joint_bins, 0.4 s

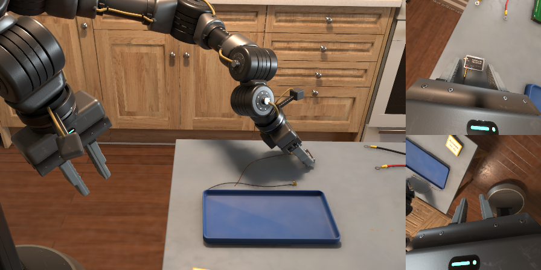R joints 119 -8 -120 80 -41 32 -169, 538 107 210, 1 28 -96, -1 -96 -28, 28. L joints 58 62 -67 79 -60 -51 147, 582 640 18, 38 55 -74, 83 -56 0, 62. Torso joints 696. Camera 972 -104 582, -59 60 -54, 71 71 2

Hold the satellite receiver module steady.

128 128 128 127 128 128 128 65 127 128 128 128 130 128 127 143 128
